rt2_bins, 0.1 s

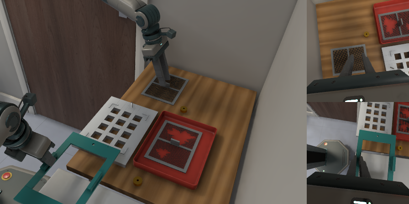R 383 -4 850, 4 35 -94, 99 -13 0, 11. L 594 491 831, 34 -5 -94, -15 -99 0, 33. Base. Camera 761 -407 1515, -17 73 -66, 96 27 6

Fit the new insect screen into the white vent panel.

0 128 128 128 128 128 128 255 124 140 125 128 127 128 190 128 128 128
